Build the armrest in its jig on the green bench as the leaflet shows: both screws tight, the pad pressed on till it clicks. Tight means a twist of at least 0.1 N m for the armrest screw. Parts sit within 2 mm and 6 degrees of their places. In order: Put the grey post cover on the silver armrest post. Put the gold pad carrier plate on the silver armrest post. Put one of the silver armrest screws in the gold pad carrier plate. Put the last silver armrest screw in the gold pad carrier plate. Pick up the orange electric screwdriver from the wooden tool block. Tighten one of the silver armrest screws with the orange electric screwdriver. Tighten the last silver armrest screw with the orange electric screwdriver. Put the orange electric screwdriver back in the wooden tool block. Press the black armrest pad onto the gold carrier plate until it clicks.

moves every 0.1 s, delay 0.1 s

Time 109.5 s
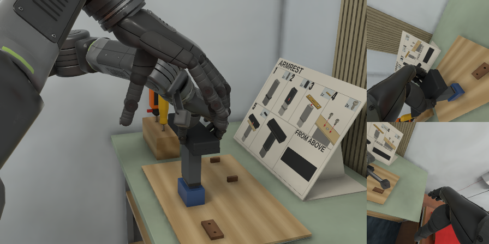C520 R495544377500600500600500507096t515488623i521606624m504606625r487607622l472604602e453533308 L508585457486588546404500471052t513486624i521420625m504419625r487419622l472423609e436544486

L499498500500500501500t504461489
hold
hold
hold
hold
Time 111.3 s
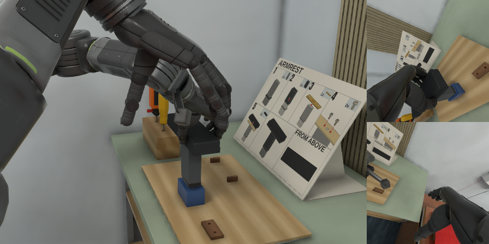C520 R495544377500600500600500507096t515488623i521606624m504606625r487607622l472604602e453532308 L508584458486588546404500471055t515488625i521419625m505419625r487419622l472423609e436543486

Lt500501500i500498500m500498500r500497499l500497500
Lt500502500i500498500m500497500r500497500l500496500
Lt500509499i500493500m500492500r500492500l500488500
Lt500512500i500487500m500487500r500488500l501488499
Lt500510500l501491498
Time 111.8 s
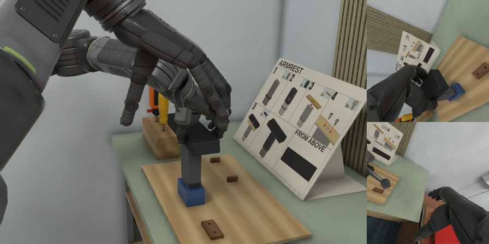C520 R495544377500600500600500507096t515488623i521606624m504606625r487607622l472604602e453533308 L508584457486588546404500471068t515494624i521412626m505411625r487412622l472412609e436543486

Lt500504500i500496500m499496500r500495499l500494498
Lm499501500l499494498
hold
L499494500m500501500
L499487500
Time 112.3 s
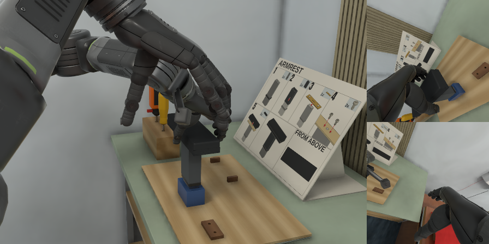C520 R495544377500600500600500507096t515488623i521606624m504606625r487607622l472604602e453533308 L508584457485588546404499471081t515501624i521405626m504405625r487405621l472405607e436543486

L496479500
L491474500
L483472503
L475473507
L472477509e484490517
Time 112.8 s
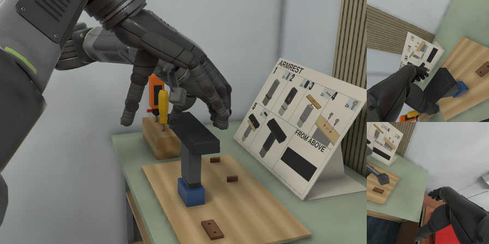C520 R495544377500600500600500507096t515488623i521606624m504606625r487607622l472604602e453533308 L503572459486588546404500471081t515501624i521405626m504405625r487405621l472404607e433538489

L473481511e484488515
L475485511e484486513
L478487511e482483513
L485491508e487489509
L493495503e494494504
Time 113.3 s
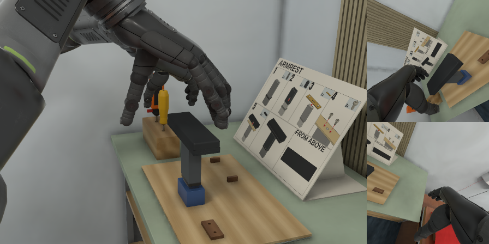C520 R495544377500600500600500507096t515488623i521606624m504606625r487607622l472604602e453533308 L491564465486588546404500471081t515501624i521405626m504405625r487405621l472404607e424531497

hold
L499499499
hold
hold
hold
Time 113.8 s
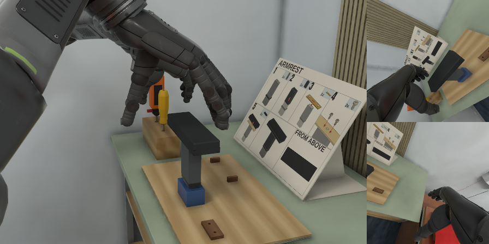C520 R496544377500600500600500507096t515488623i521606624m504606625r487607622l472604602e453533308 L490564465485588546404499471081t515501624i521405626m504405625r487405621l472404607e424531497

hold
hold
hold
hold
hold
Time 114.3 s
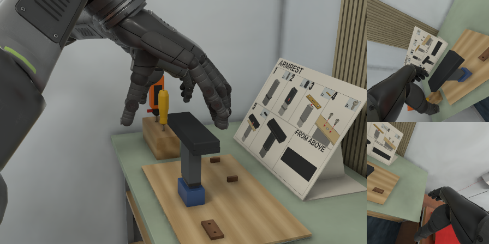C520 R495544377500600500600500507096t515488623i521606624m504606625r487607622l472604602e453533308 L490564465485588546404499471081t515501624i521405626m504405625r487405621l472404607e424531497

done
